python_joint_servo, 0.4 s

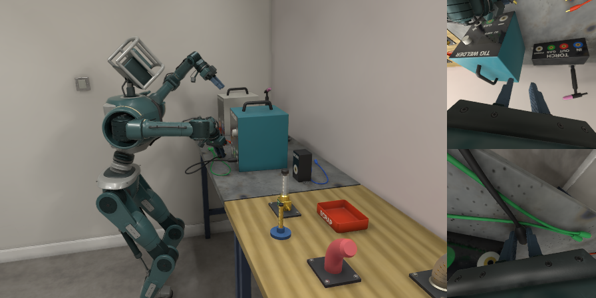R joints 87 0 -99 90 70 -63 46, 432 155 898, 27 32 -91, -77 64 0, 20. L joints 140 69 -97 116 99 -80 35, 441 269 1248, 68 -19 -71, 26 97 -1, 33. Torso joints 377. Base. Camera 502 -1585 1487, -3 95 -30, 100 2 -3
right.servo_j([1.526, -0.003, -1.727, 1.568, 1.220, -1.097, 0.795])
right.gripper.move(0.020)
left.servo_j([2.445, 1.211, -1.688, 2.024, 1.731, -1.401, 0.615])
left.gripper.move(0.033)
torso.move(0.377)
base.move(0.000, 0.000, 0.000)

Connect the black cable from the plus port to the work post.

right.servo_j([1.584, 0.029, -1.668, 1.626, 1.273, -1.159, 0.799])
right.gripper.move(0.000)
